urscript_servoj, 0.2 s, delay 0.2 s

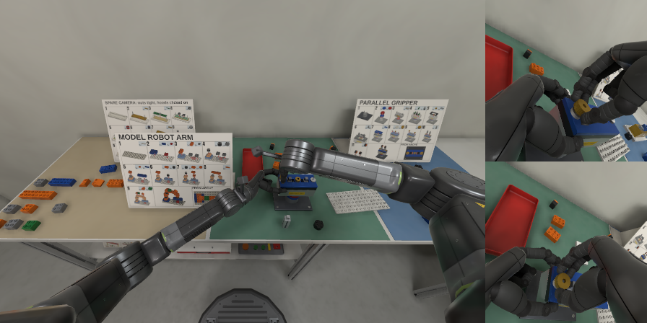R joints 72 39 -81 114 39 -93 89, 477 -146 991, 0 0 -100, 95 -30 0, 19, tips 12 27 124, 24 61 125, 6 62 125, -9 40 61, -21 40 54. L joints 31 14 -59 86 26 -12 90, 477 -147 953, -1 -98 -21, -100 1 0, 53, tips 15 -11 125, 24 -79 125, 7 -79 125, -10 -43 56, -22 -42 51. Torso joints 375. Base. Head 0 45. Camera 75 0 1469, 70 0 -71, 0 -100 0
servoj([1.2538, 0.6790, -1.4162, 1.9852, 0.6765, -1.6194, 1.5546]) # right
rq_move(205) # right
set_thumb([0.012, 0.027, 0.124]) # right
set_index([0.024, 0.061, 0.125]) # right
set_middle([0.006, 0.062, 0.125]) # right
set_ring([-0.009, 0.040, 0.061]) # right
set_little([-0.021, 0.040, 0.054]) # right
servoj([0.5458, 0.2462, -1.0222, 1.5067, 0.4613, -0.2109, 1.5643]) # left
rq_move(115) # left
set_thumb([0.015, -0.011, 0.125]) # left
set_index([0.024, -0.079, 0.125]) # left
set_middle([0.007, -0.079, 0.125]) # left
set_ring([-0.010, -0.043, 0.056]) # left
set_little([-0.022, -0.042, 0.051]) # left
set_torso([0.375])
set_base([0.000, 0.000, 0.0000])
set_head([0.0009, 0.7844])

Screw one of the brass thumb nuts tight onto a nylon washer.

servoj([1.2719, 0.8665, -1.4222, 1.9622, 0.9346, -1.0714, 0.7534]) # right
rq_move(203) # right
set_thumb([0.015, 0.029, 0.125]) # right
set_index([0.024, 0.059, 0.125]) # right
set_middle([0.006, 0.061, 0.125]) # right
set_ring([-0.010, 0.040, 0.066]) # right
set_little([-0.021, 0.039, 0.060]) # right
servoj([0.5436, 0.2456, -1.0201, 1.5068, 0.4588, -0.2100, 1.5632]) # left
rq_move(154) # left
set_thumb([0.016, -0.026, 0.123]) # left
set_index([0.023, -0.071, 0.124]) # left
set_middle([0.006, -0.073, 0.124]) # left
set_ring([-0.010, -0.042, 0.056]) # left
set_little([-0.021, -0.042, 0.051]) # left
set_base([0.000, 0.000, 0.0001])
set_head([-0.0004, 0.7844])
